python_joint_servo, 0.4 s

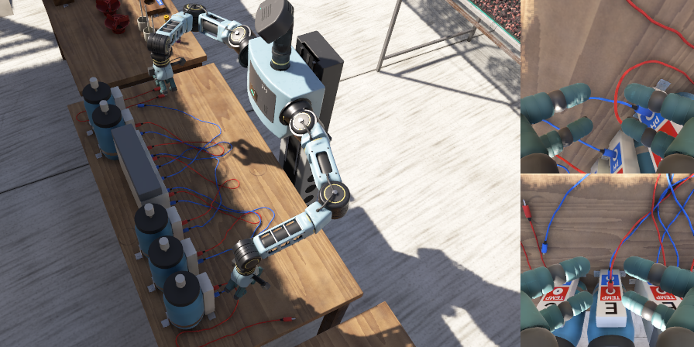R joints 58 72 -45 125 -90 107 139, 382 -287 243, 0 0 -100, 0 100 0, 26, tips 19 -21 109, 19 21 109, -19 21 109, -19 -21 109. L joints 59 83 -68 84 -92 80 25, 432 526 115, 1 -2 -100, 91 42 0, 26, tips 19 21 109, 19 -21 109, -19 -21 109, -19 21 109. Torso joints 724. Base. Camera 755 1123 1626, -30 -52 -80, -89 45 5
right.servo_j([1.017, 1.258, -0.791, 2.185, -1.567, 1.862, 2.433])
right.gripper.move(0.026)
right.move_thumb(0.019, -0.021, 0.109)
right.move_index(0.019, 0.021, 0.109)
right.move_middle(-0.019, 0.021, 0.109)
right.move_ring(-0.019, -0.021, 0.109)
left.servo_j([1.023, 1.442, -1.189, 1.462, -1.604, 1.391, 0.440])
left.gripper.move(0.026)
left.move_thumb(0.019, 0.021, 0.109)
left.move_index(0.019, -0.021, 0.109)
left.move_middle(-0.019, -0.021, 0.109)
left.move_ring(-0.019, 0.021, 0.109)
torso.move(0.724)
base.move(0.000, 0.000, 0.000)

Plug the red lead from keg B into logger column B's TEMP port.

right.move_index(0.019, 0.022, 0.109)
left.servo_j([0.950, 1.508, -1.199, 1.406, -1.560, 1.324, -0.650])
left.gripper.move(0.027)
